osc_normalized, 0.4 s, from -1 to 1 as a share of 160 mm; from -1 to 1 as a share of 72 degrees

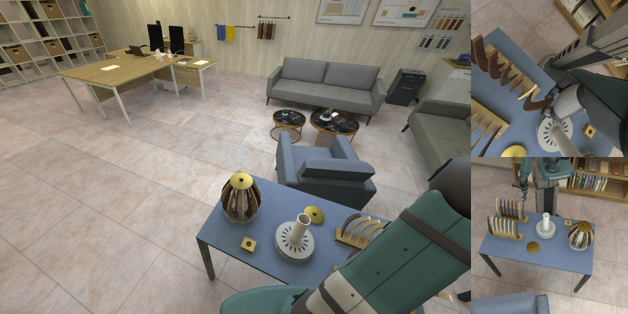R 255 -338 1082, 53 -28 -80, -71 37 -60, 5, tips 16 33 124, 16 63 125, 6 44 68. Base. Camera 24 167 1820, 75 -4 -66, -6 -100 0

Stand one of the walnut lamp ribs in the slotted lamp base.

[0.073, 0.115, 0.185, -0.001, -0.001, 0.247, 1.00, 0.000, 0.000, 0.000, 0.000, 0.000, 0.000, 0.001, 0.001, -0.020, 0.000, 0.000, 0.000]
